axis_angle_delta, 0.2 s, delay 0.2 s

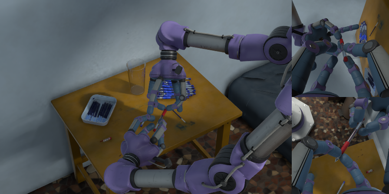R 563 -9 204, -29 59 -75, 96 15 -25, 3, tips 0 -11 163, 123 0 174, 0 12 163, -122 0 174. L 552 80 214, 12 -99 -7, -69 -3 -73, 26, tips 0 23 179, 23 0 179, 0 -23 178, -23 0 179. Camera -64 1067 1420, 40 -61 -68, -85 -53 -3

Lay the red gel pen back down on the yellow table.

right gripper: 0.0; thumb: 0.0 1.0 -0.8; index: -0.7 0.0 0.3; middle: 0.0 -1.5 -1.2; ring: 0.5 0.0 0.2
left position: -0.5 4.8 0.4; rotation: -0.84 -0.30 -0.45 0.2; gripper: 2.6; index: 0.0 0.0 0.0; middle: 0.0 0.0 0.0; ring: 0.0 0.0 0.0
